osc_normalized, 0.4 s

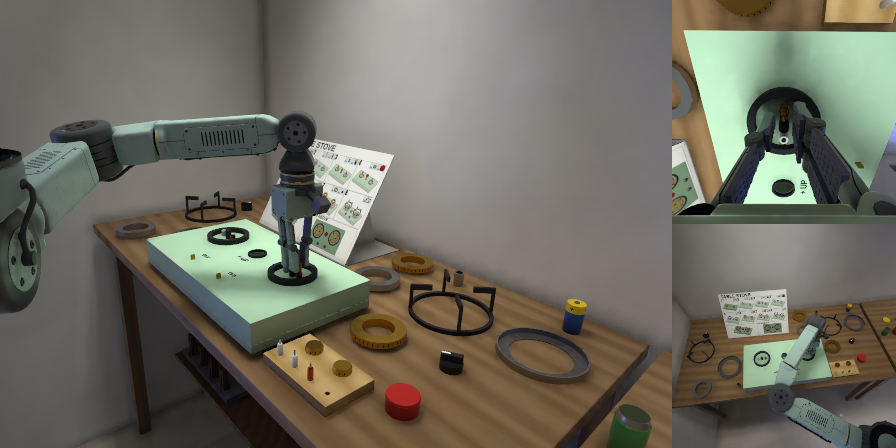R 722 -6 108, 0 0 -100, -98 21 0, 20. Base. Camera 121 -551 445, 76 57 -31, 61 -79 3

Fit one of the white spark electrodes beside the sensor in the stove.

[-0.001, -0.004, 0.075, 0.000, 0.000, 0.000, 0.66, 0.000, 0.000, 0.000]
